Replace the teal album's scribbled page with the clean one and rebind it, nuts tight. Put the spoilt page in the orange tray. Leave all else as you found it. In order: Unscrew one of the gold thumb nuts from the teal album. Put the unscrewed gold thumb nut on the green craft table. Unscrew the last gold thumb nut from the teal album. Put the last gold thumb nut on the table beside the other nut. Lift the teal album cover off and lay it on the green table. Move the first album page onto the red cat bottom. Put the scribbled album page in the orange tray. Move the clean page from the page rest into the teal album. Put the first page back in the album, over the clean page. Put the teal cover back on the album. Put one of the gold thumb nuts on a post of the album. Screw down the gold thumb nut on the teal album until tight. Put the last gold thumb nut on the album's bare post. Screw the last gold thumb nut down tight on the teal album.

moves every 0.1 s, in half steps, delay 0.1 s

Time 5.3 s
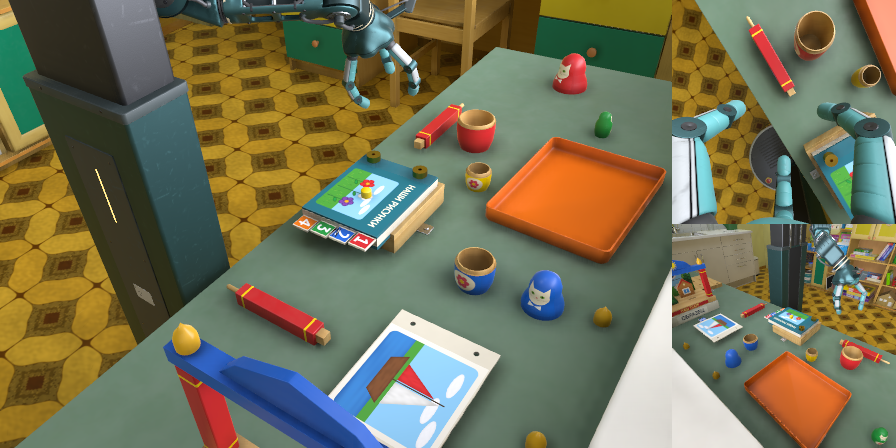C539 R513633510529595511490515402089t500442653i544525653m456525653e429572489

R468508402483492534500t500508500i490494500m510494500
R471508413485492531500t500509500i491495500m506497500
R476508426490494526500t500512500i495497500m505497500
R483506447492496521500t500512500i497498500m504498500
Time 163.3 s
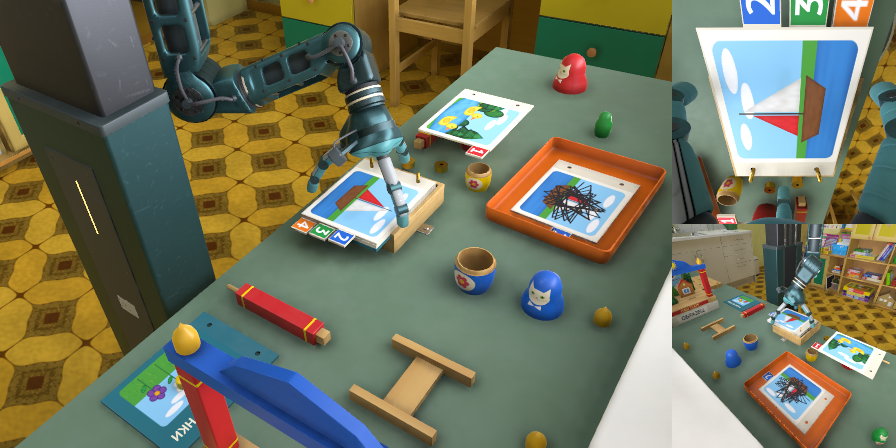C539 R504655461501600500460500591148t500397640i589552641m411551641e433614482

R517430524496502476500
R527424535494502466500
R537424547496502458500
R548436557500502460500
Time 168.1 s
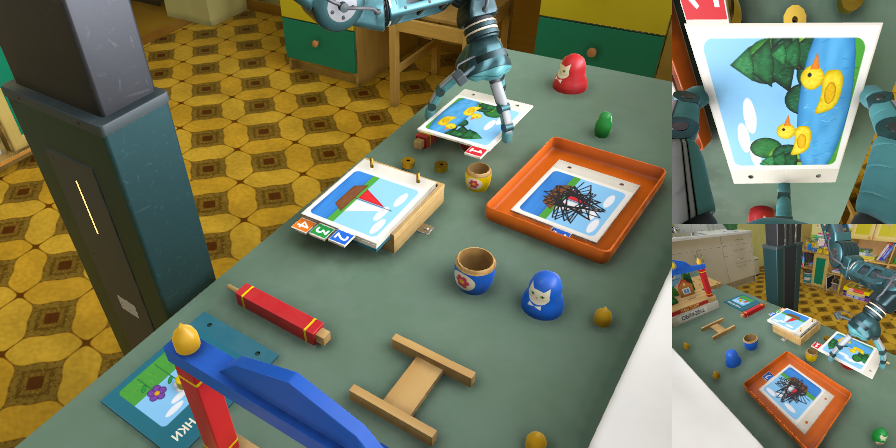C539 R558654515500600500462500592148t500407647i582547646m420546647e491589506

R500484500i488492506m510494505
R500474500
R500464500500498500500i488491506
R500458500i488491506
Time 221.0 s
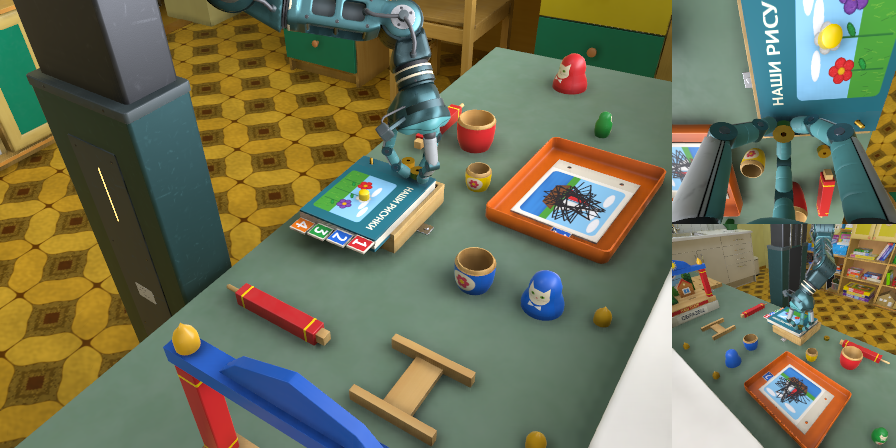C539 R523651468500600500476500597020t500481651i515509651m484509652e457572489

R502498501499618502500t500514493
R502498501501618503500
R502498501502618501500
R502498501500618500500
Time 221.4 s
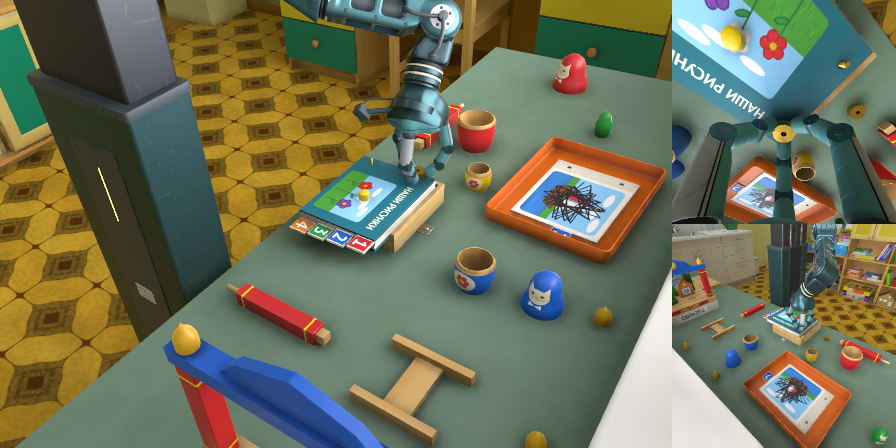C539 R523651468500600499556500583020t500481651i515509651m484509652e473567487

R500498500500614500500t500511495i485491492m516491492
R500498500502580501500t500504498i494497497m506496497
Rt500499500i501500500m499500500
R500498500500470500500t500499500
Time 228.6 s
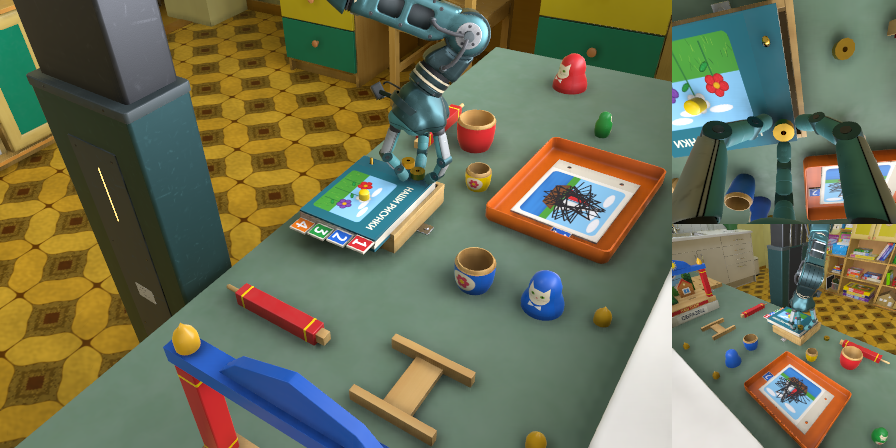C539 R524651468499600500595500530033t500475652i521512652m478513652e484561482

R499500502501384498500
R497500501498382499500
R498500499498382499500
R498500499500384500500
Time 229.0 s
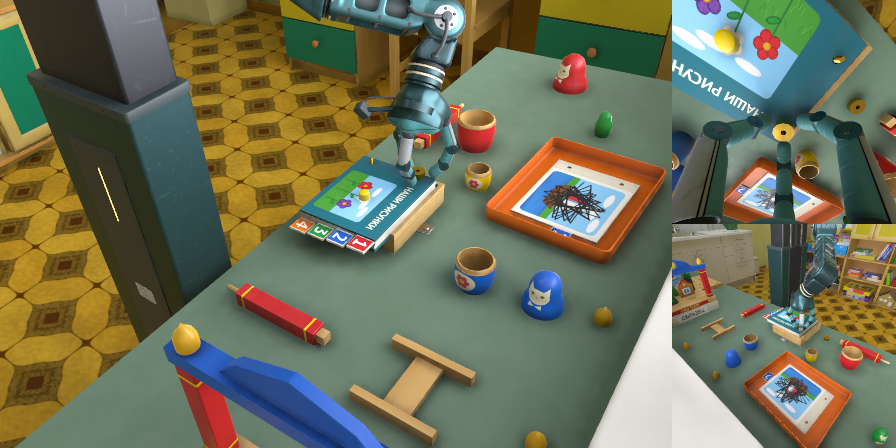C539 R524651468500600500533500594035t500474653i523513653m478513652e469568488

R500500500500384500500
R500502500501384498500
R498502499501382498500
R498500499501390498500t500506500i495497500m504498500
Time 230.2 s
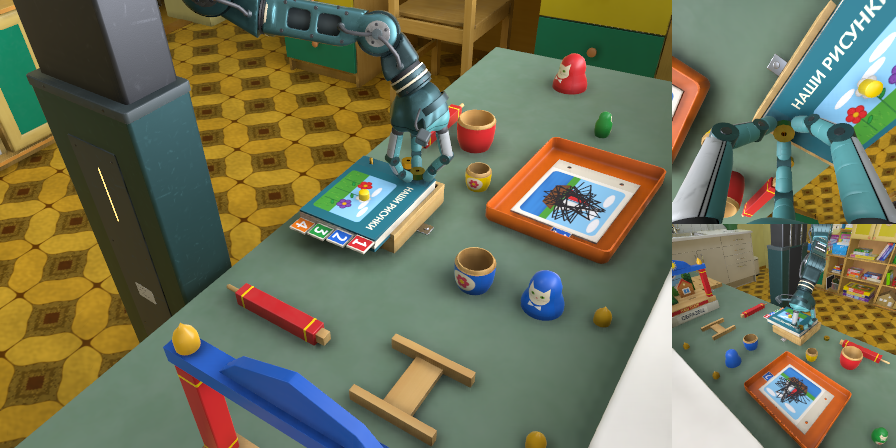C539 R523651468499600500419499559021t500481652i516509652m483510652e447573488

R500500500500606500500t500514493i483491491m516490491
R500498500499616502500t500516492i481489489m518490489
R500498500497620501500t500516492m519489489
R502498501497618501500
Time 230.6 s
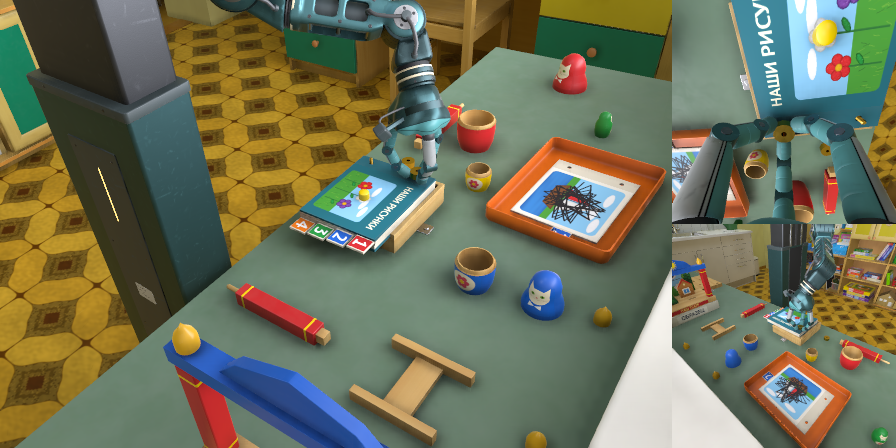C539 R523652468500600500493500600020t500482652i516509652m484509651e460571488

R502498501499618502500
R502498501502618501500
R502498501500618500500
R502498501499618502500
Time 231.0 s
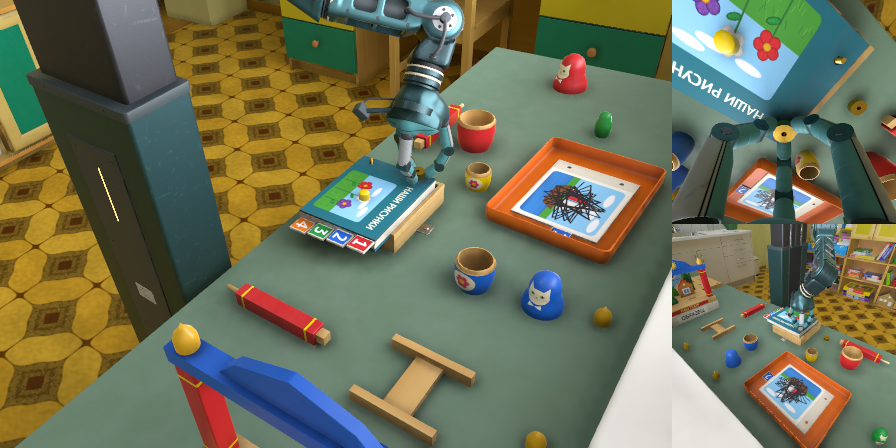C539 R523652468501600500569500572020t500482652i516509652m484509651e476566486

R502498501502616501500t500514493i483490490m517490490
R500496500502588501500t500507497i492495496m508495496
R501496498500544500500t500499500i500500501m500500501
R500498500500482500500t500499500i501500500m499500500
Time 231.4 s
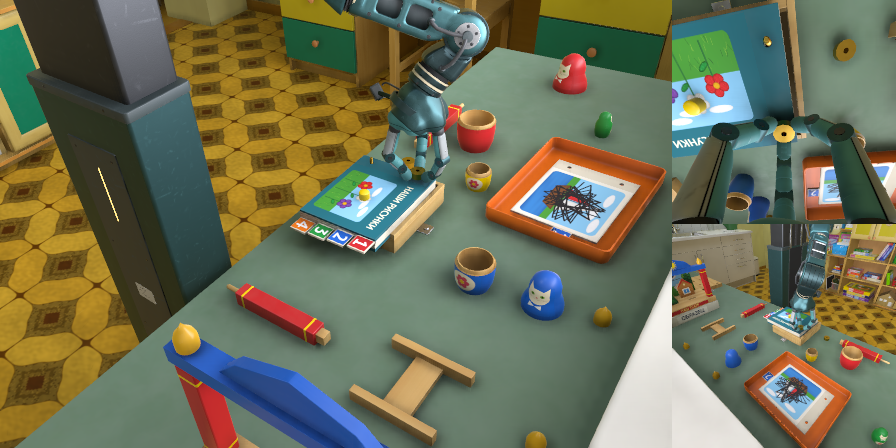C539 R523652468500600500598500522021t500482652i516509652m483510652e483562482

R500500500500426500500t500498500i501501500m499501500
R499500502500392500500t500499499i501501499m498501499
R499500502500382500500t500497499i503502499m497502499
R498500499500382500500t500495500i504502500m496502500
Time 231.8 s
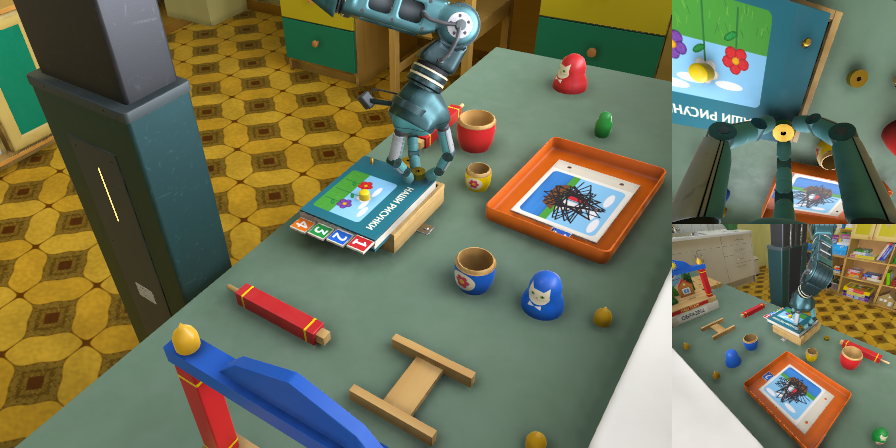C539 R524651468500600500574500568025t500479652i518510652m481511652e479564485

R498500499500382500500t500495501i504502501
R498500499500382500500m498501501
R497500501501382498500
R497500501501384498500i501501500
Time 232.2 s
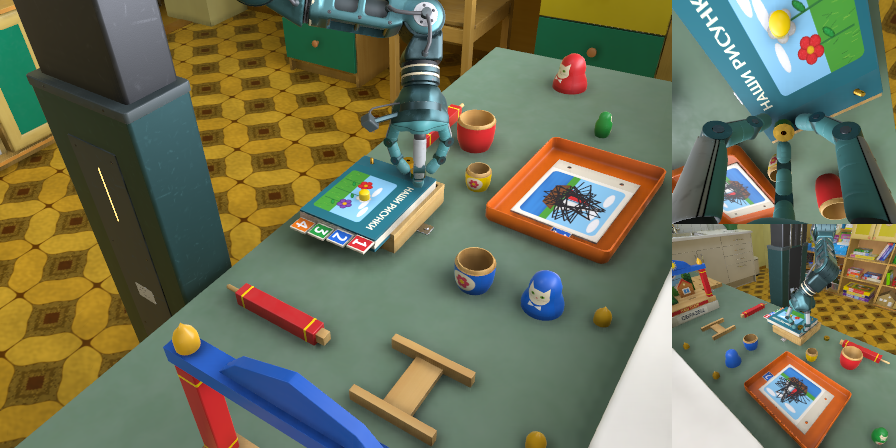C539 R524651468499600500488500599035t500474653i522513653m478513652e460571489

R498502499501384498500t500502500i499499500
R500502500501394498500t500506500i495497500m504498500
R500500500501408498500i496497500
R500500500501418498500t500506500i495497500m504498500
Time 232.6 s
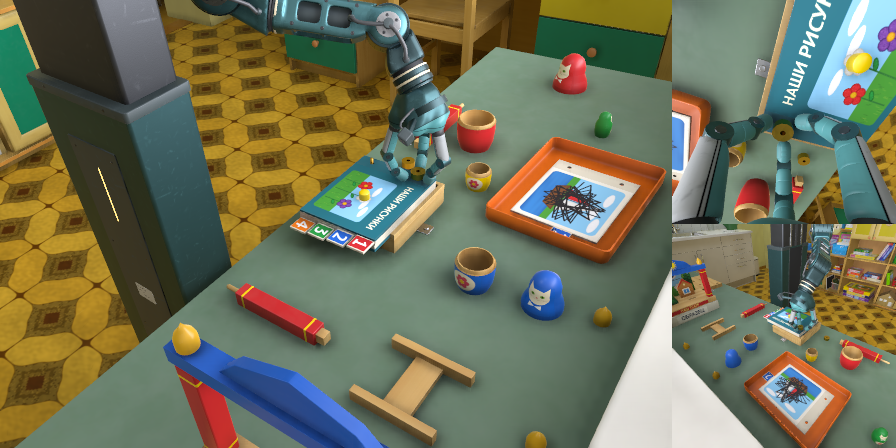C539 R523651469499600500428499570030t500477653i520511653m479512652e450572488

R501500498499442497500t500501500i496498500m504498500
R499500497498470499500t500503499i497498499m502499499
R498500499500514500500t500509496i490494494m509495495
R500500500500554500500t500513494i485491491m514492492
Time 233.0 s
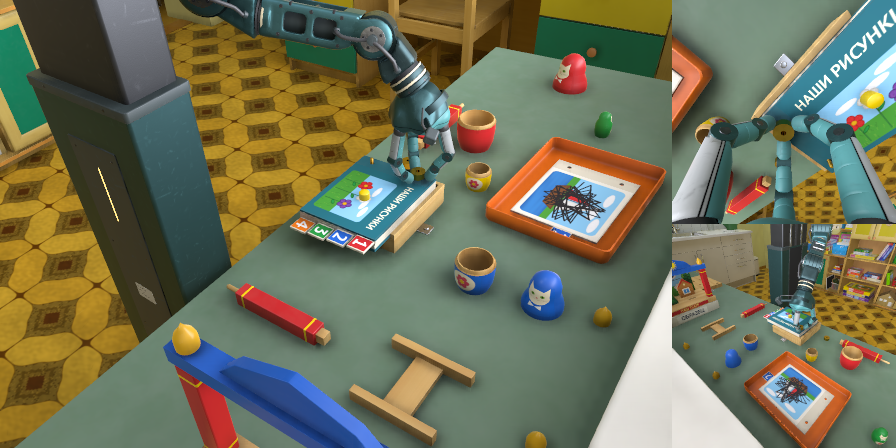C539 R523651468500600500409500542023t500480653i517510653m483510652e446573488

R500500500500578500500i486492492
R500500500499594502500
R500500500499608502500t500512494i486492492m514492493
R502498501498616499500t500513494i485491492m515491492
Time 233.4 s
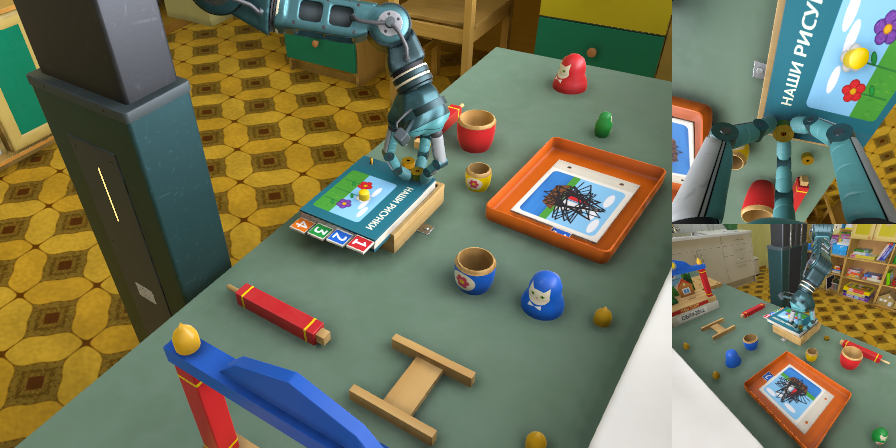C539 R523652468499600500456499590020t500481652i515509651m484509651e454572488

R502498501498618499500t500515493i483490490m517490490
R502498501500618500500t500516492i481489489m518489489
R502498501502618501500
R500498500502618501500
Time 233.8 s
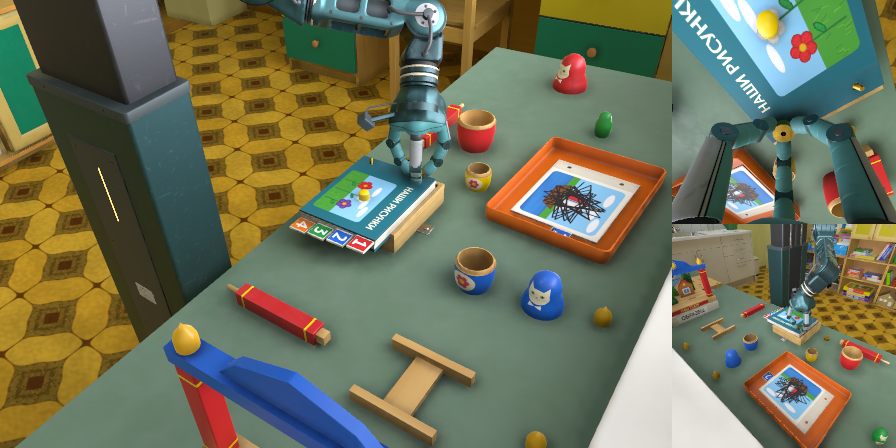C539 R523652468501600500537500593019t500482652i515509651m484509651e469568488

R502498501501618503500
R502498501501620503500
R500498500500614500500t500513494i485491492m515491492
R500496500500580500500t500505498i494497497m506497497
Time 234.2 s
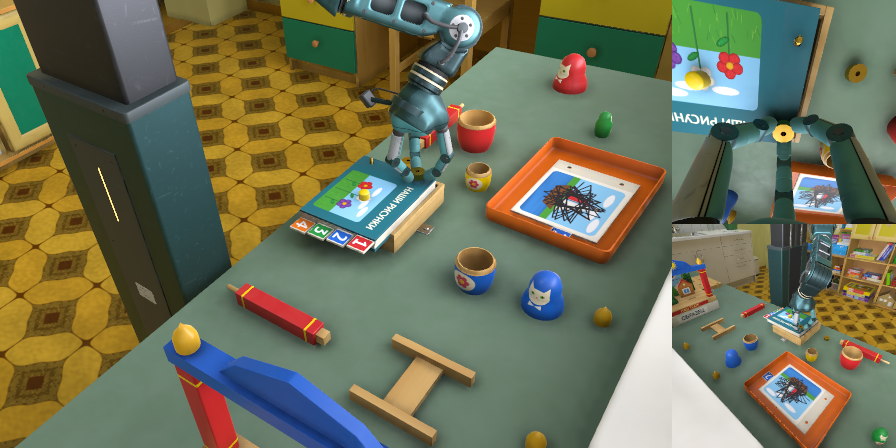C539 R523652468500600500594500535019t500482652i515509652m484509651e483562483

Rt500499500i501500500m499500500
R500498500500470500500t500499500
R500500500500416500500t500498500i501501500m499501500
R500500500500388500500t500498500i501501500m498501500
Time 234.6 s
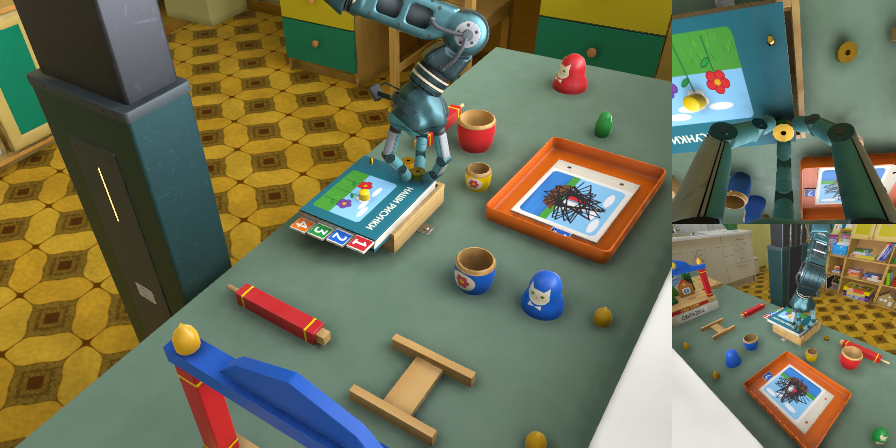C539 R524651468500600500593500536024t500479652i517510652m483510651e483562483

R498500499500382500500t500496500i504502500m496502500
R498500499500382500500t500496500i505503500
R497500501500382500500m497502501
R498500499500382500500t500498500
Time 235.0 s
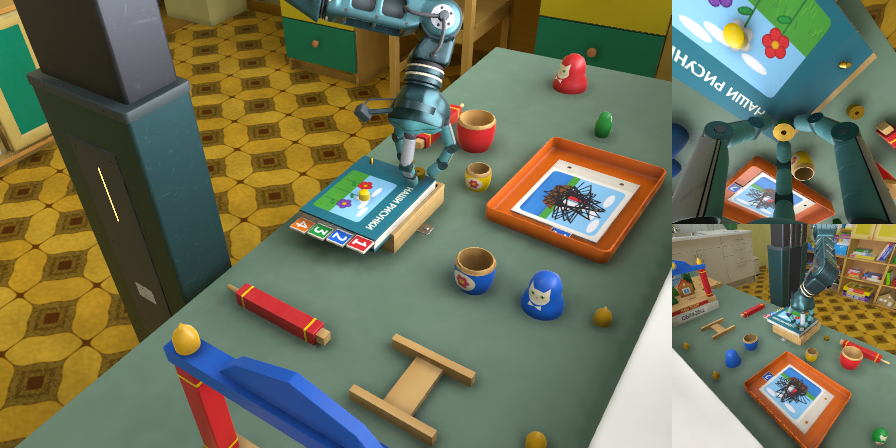C539 R524651468500600500535500593032t500475652i521512652m479512651e471568488

R498502499501384498500m498501501
R498500499501384498500
R497500501501384498500t500502500i499499500m502499500
R499500502501396498500t500505500i496498500m504498500
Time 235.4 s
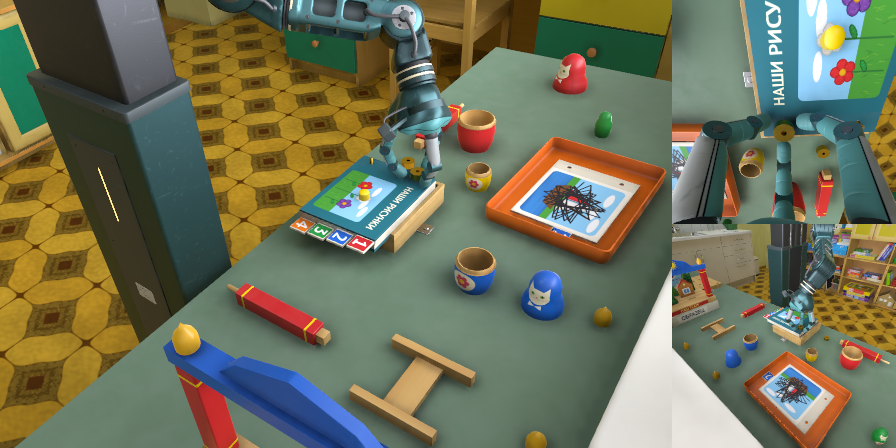C539 R523651468499600500454499589035t500474652i522513652m478513652e455572488

R500502500501410498500
R501500498501422498500t500505500i496498500m504498500
R502500496499446497500t500505500i496498500m504498500
R501500498498474499500i496498500m504498500
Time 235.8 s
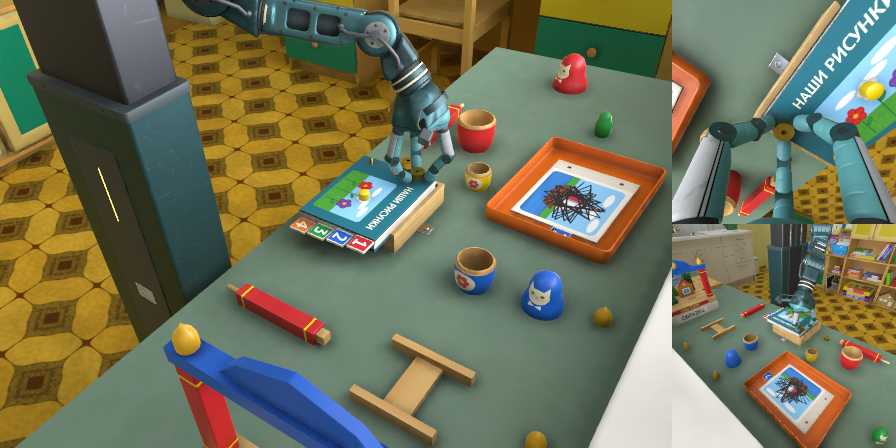C539 R524651468500600500411499546025t500479653i519511652m482511652e447573488

R498500499500492500500t500506497i493496496m508496496
R498500499500498500500t500510494i486492492m515491491
Rt500511494i485492492m515491491
Ri487493493
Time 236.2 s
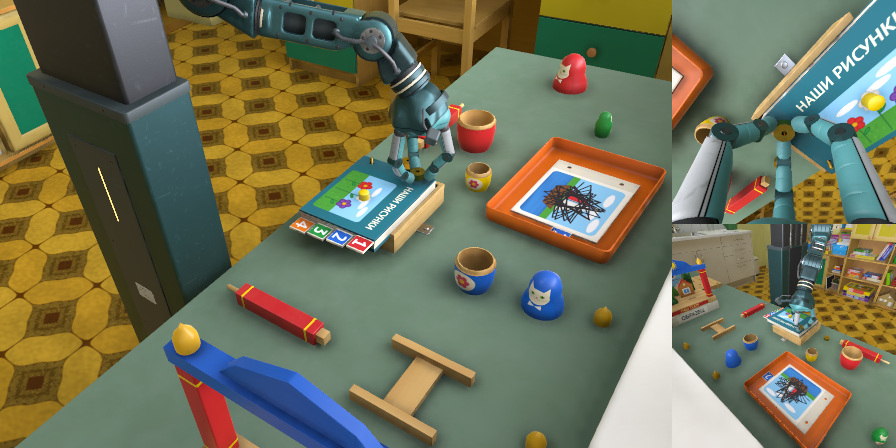C539 R523652468500600500408500540020t500482651i516509651m484509652e446573488

hold
hold
hold
R497496501
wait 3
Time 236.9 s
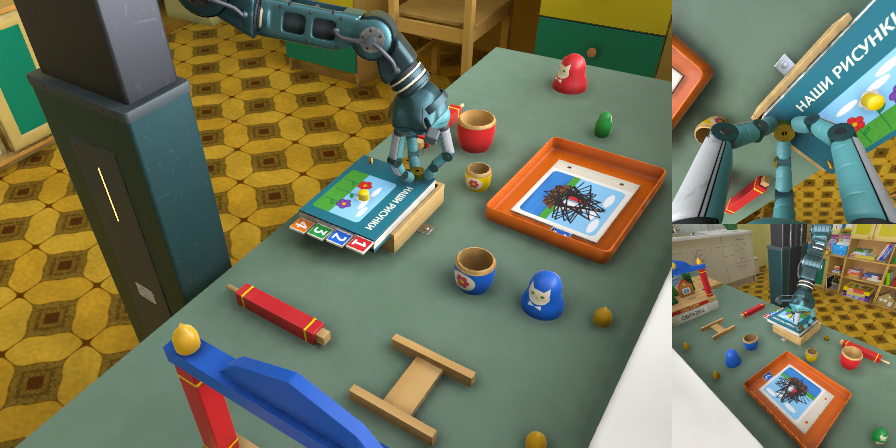C539 R523651468500600500408500540020t500482652i516509651m484509652e446573488

R497500501502530501500
R497500501502562501500
R497500501499580502500t500511495i486492492
R497500501497594501500t500513494i484491491m516490491
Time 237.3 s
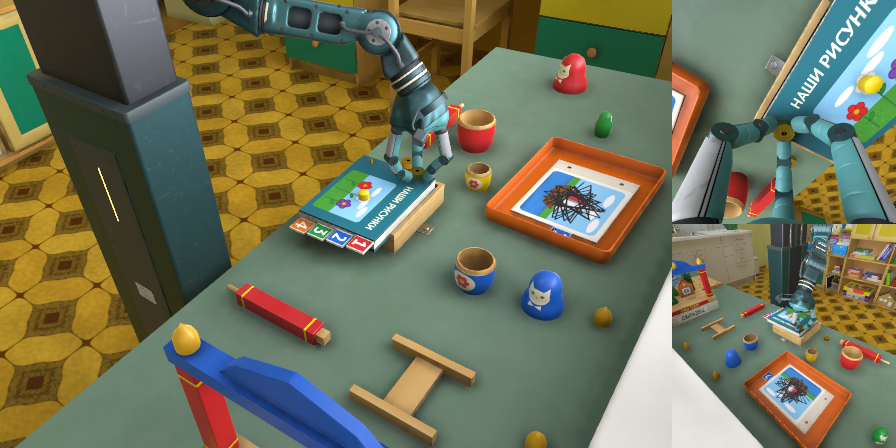C539 R523651468500600501427499568020t500482652i516509651m484509652e448573488

R499500502497606501500t500515493i481489489m519489489
R499500502500614500500m519488488
R499498502500616500500
R499498502499618502500i482489489
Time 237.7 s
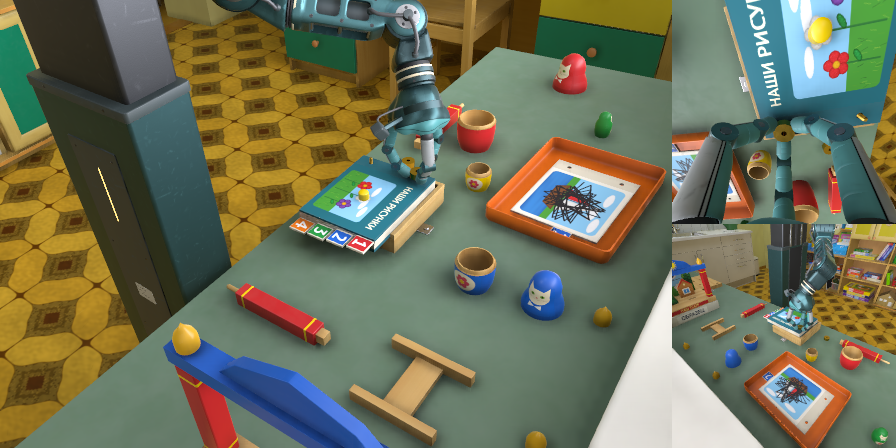C539 R523651468501600500497500600020t500482652i516509651m484509651e460571489

R499498502499618502500
R499498502501618503500
R500498500501618503500t500511495i487492493m514491492
R500496500499618502500m514491492
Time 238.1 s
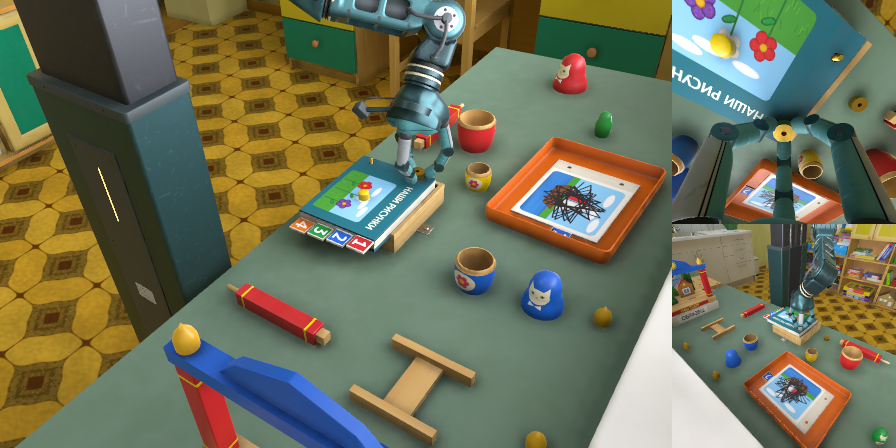C539 R523652468500600500572500569020t500482652i516509651m484509652e476565486

R500496500500614500500t500510495i489493494m512492493
R500496500500580500500t500504499i495497498m505497498
Rt500499500i500500499m501500500
R500498500500470500500t500499500i501500500m499500500
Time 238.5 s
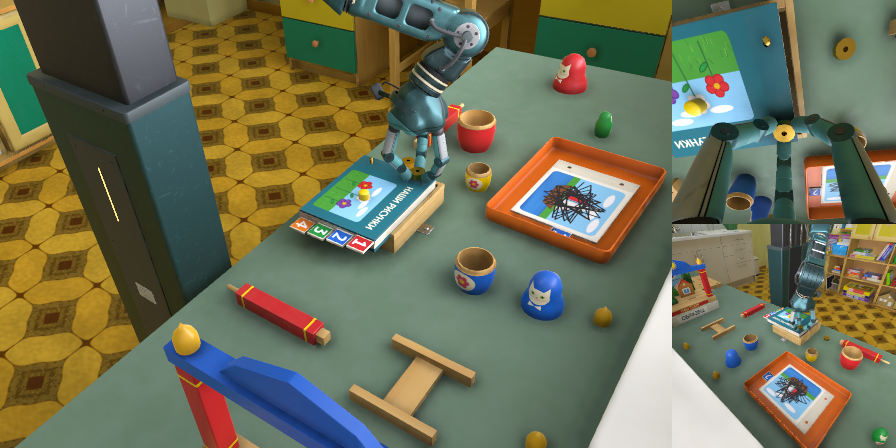C539 R523651468500600500598500521022t500481652i516509652m483510652e483562482

R499500502500416500500t500498499i501501499m500500499
R499500502500388500500t500498499i502501499m499501499
R497500501500382500500t500496500i503502500m497502500
R498500499500382500500
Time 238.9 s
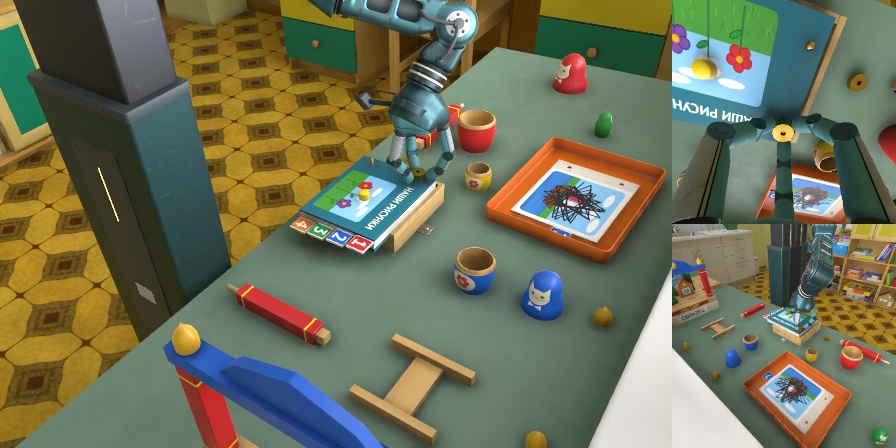C539 R523651468500600500571500571026t500478651i518510651m481511652e478565486

R498500499500382500500
R500500500501382498500t500498500i502501501m498501500
R498500499501382498500i502501501
R498500499499382497500t500498500i502501501
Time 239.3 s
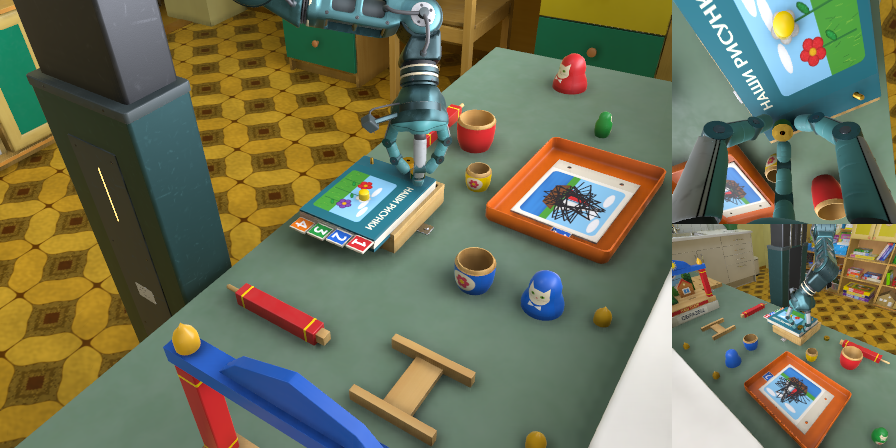C539 R523651468499600501484499599033t500475652i521512652m478512652e459571489

R498500499499384497500t500501501i499500501m501499501
R500500500501396498500t500503500i496498500m504498500
R500500500501410498500t500504500
R501500498501422498500t500505500i495497500m505497500
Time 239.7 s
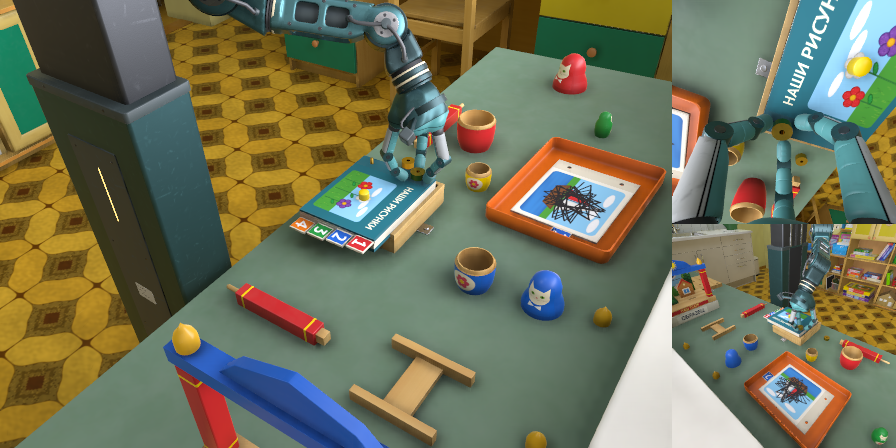C539 R523651468499600500426499567030t500476652i520511652m480512653e449573488

R501500498498448499500i496498500m504498500
Rt500500499i499499499m501499499
R499500502500522500500t500506497i491495495m508495495
R497502501502558501500t500512494i484491490m516491490
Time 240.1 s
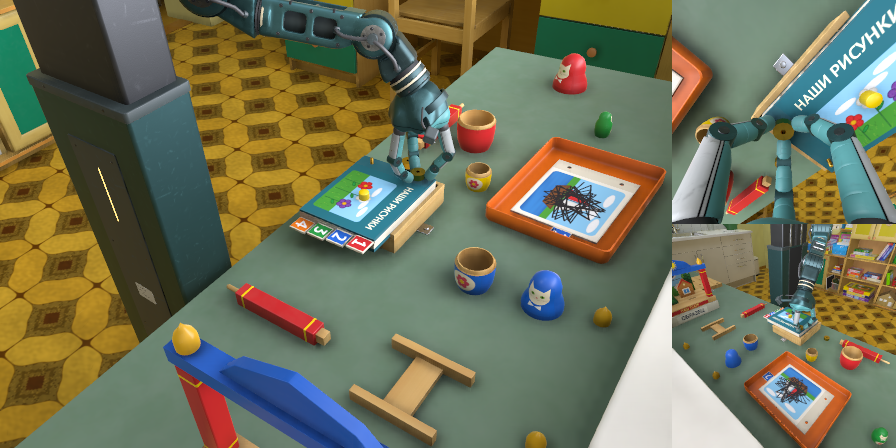C539 R523651468500600500412500547023t500479652i516509652m483510652e446573488

R500500500500572500500t500511495i487493493m513493493
R501498498498552499500t500502499i498499499m502499499
R501498498498526499500t500498501i503501502m498501502
Rt500497500i503502501m497502501
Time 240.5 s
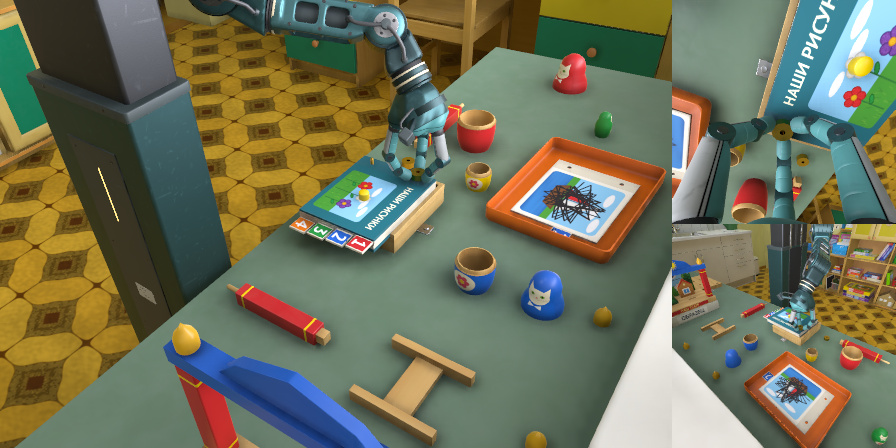C539 R523651468500600500433500575022t500479652i516509651m484509651e449573489

Rt500497501i503502501m497502501
Rt500497500i503502500m497502500
Rt500497500i505503500m496503500
Rt500498500
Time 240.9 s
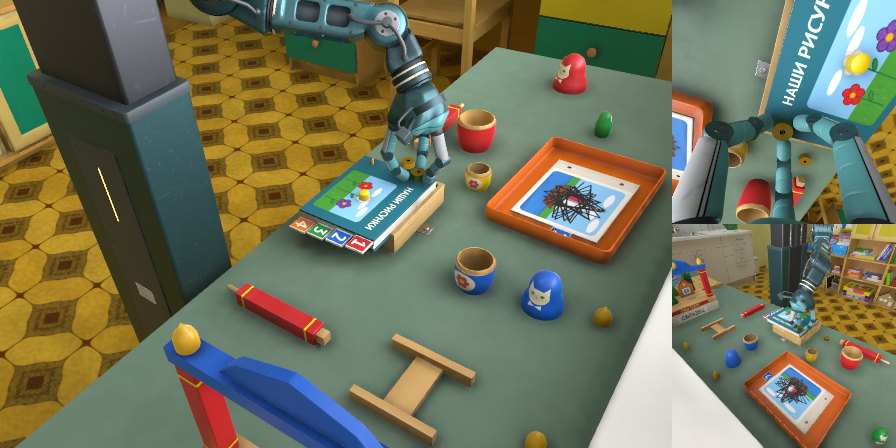C539 R523651468500600500435500576031t500475652i520512652m480512652e449573488

hold
hold
R499502502
hold
R502500501
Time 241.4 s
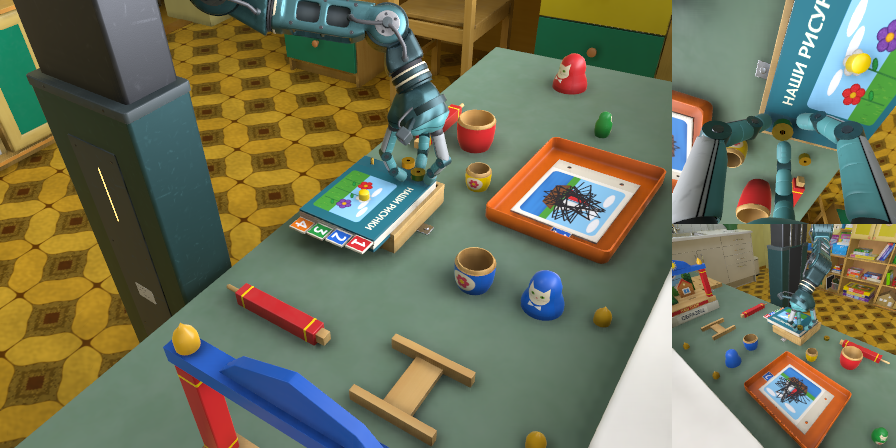C539 R523651468500600500435500576035t500474652i523513652m478513652e449573489

hold
R500500500
R498500499502480501500
R497500501502450501500
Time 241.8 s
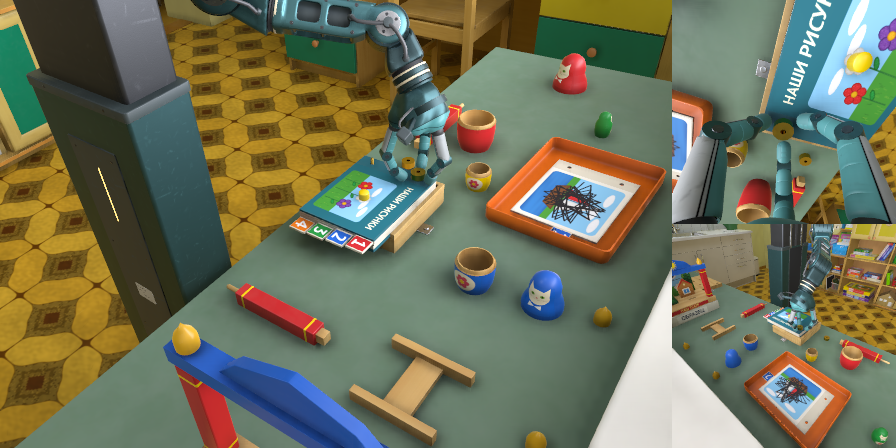C539 R523651468500600500435500576035t500474652i523513652m478513652e450573489

R500500500500428500500
R502500496499440497500
R502500492499466497500
hold
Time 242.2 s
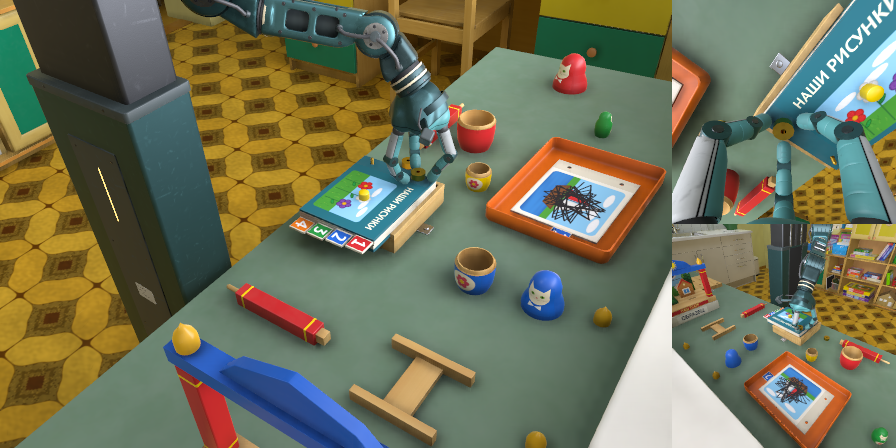C539 R523651468500600500409500543036t500474652i523513652m478513652e446573488

R501500498500496500500
hold
Rt500501500i499500500
Rt500506500i495497500m505497500
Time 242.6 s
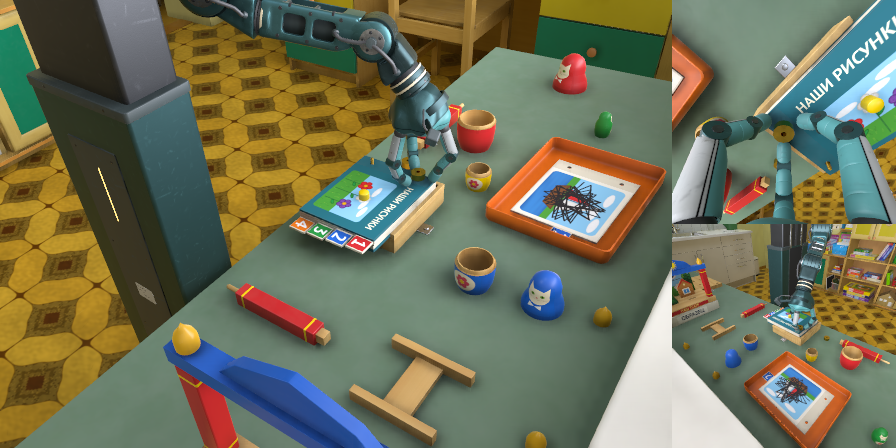C539 R523651468500600500408500539035t500474652i523513652m478513652e446573488

Rt500511500i490494500m509495500
Rt500505498i493496497m507496497
Rt500513494i482490491m518490491
Rt500518490i478487485m525486484
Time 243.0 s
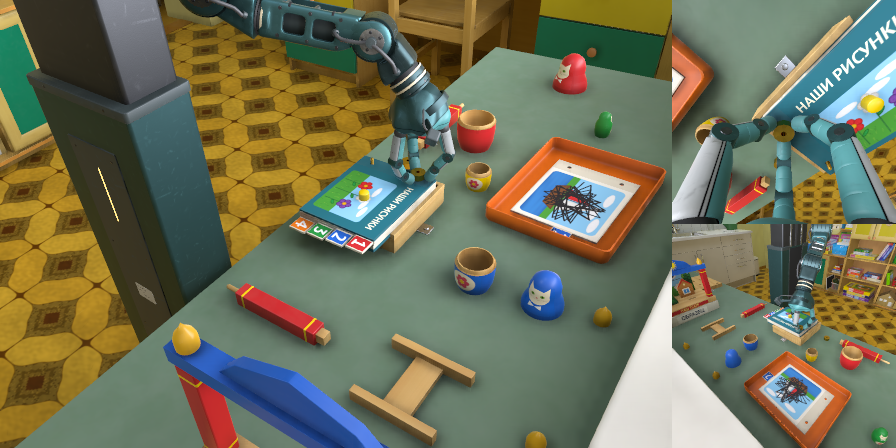C539 R523651468500600500408500540023t500480652i516509652m482510652e446573488

R500498500500502500500i479488487
R500498500500522500500
R499498502499548502500i481489488
R499498502499566502500
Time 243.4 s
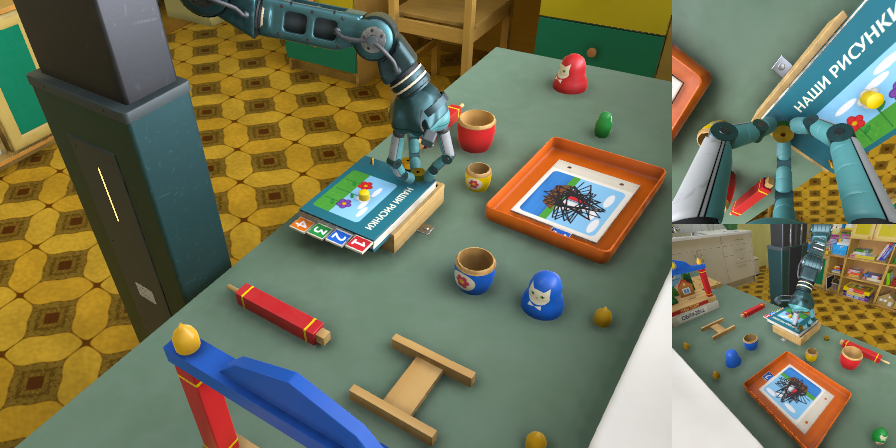C539 R523652468500600500413500549020t500482651i515508651m483510651e446573488

R500498500500574500500t500518491i480488487m523486485
R501500498500576500500t500520488i477486484m525485482
R501500498500576500500t500523487i474485481m528483479
R500498500500574500500t500524485i472484479m530482477
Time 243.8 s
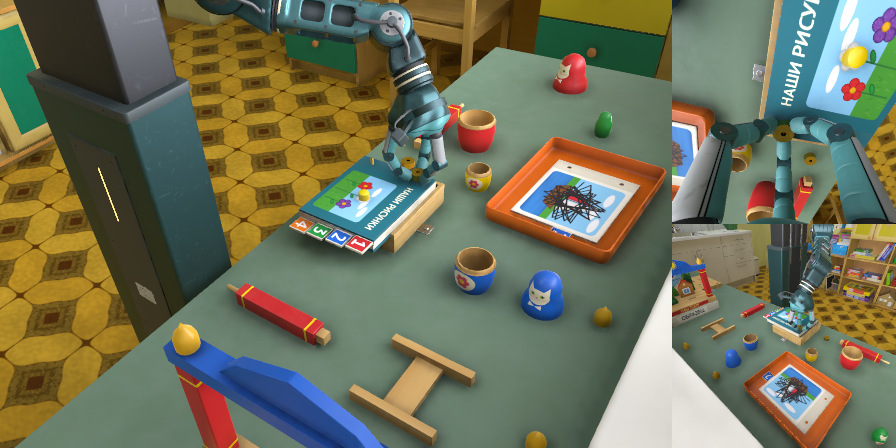C539 R523652468500600500453500588019t500482651i515508651m484509651e453572488

R500498500500574500500t500524486m530482477
R500498500500576500500m530482477
R500498500499576502500m530482477
R500498500499554502500
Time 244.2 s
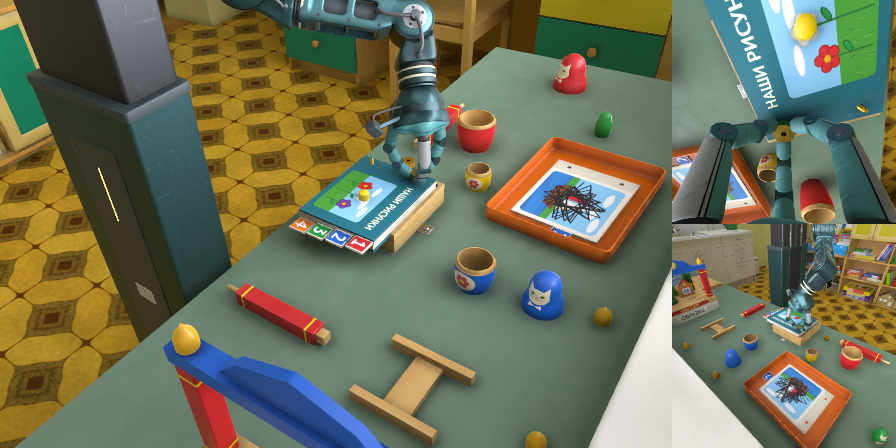C539 R523652468500600500503500600019t500482651i514508650m483510651e462570488

R503498499500526500500
Ri474485480m532481476
Rm532480476
R503498499500502500500t500521488i476486483m529482479
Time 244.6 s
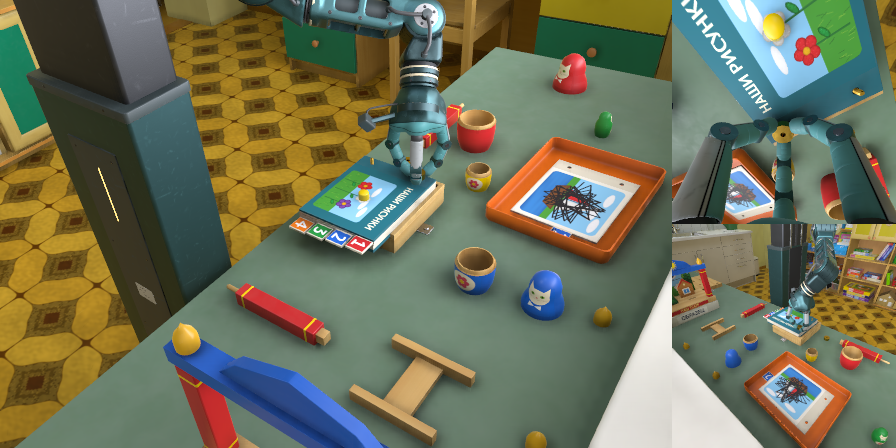C539 R523652468500600500514500599019t500483651i514508650m483510651e464570488

Rt500510495i488493493m514491492
Rt500499500i499500500m500500501
Rt500499500i501500500m499500500
Rt500498500m499501500
Rt500498500i500500499m499501499
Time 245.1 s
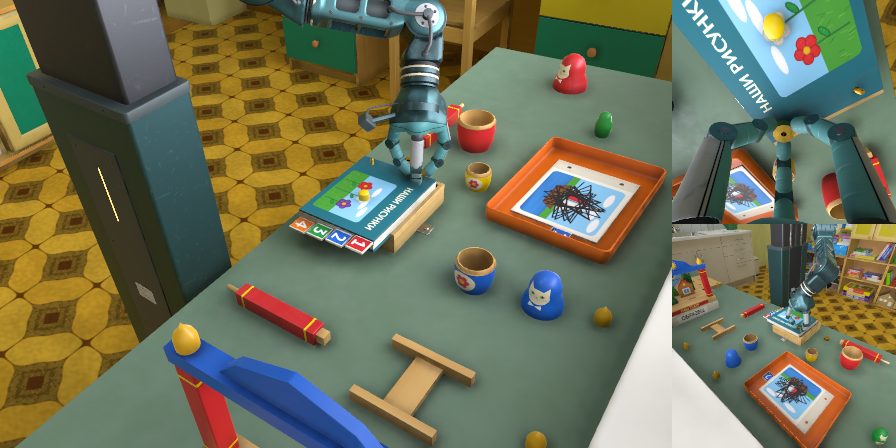C539 R523651468500600500515500599024t500480651i517510651m481511652e465570488

Rt500496500i502501499m497502499
Rt500493501i507504500m494503500
Rt500493501i509505501
Rt500495501m496502501
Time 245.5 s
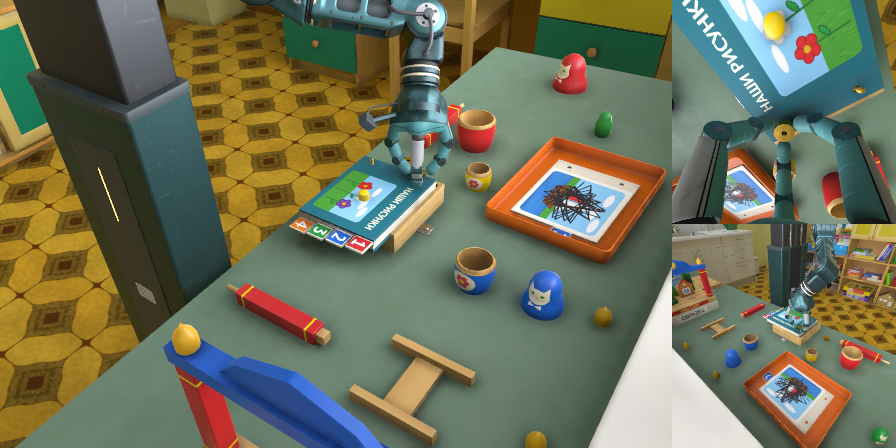C539 R524651468500600500515500599033t500475652i520512651m478513652e465570488

Rt500497501i503502501
R500496500
R500488500t500499500
R501478507
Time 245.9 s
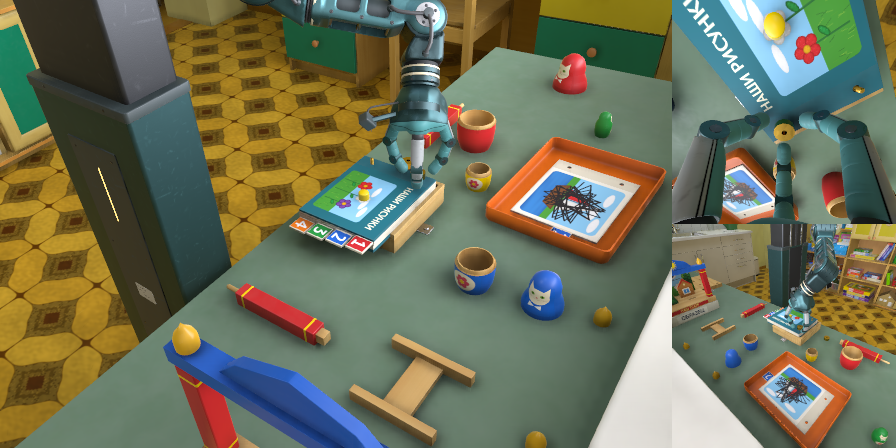C539 R524651468500600500515500599041t500471653i525515652m475514652e465570488

R503470517500498500500
R508464537t500501500i499500500
R512462557500496500500
R513472578500496500500
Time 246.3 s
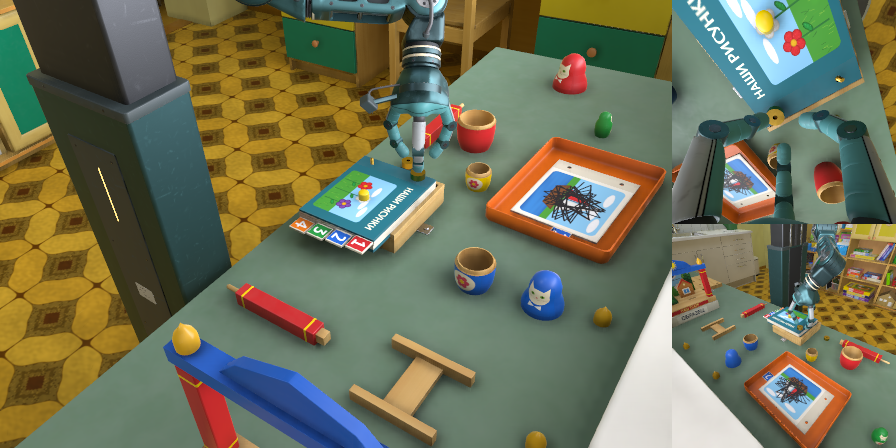C539 R525644473500600500514500599041t500471652i525514652m475514652e463570489

R514486591500496500500
R506510588
R495534575
R483554554
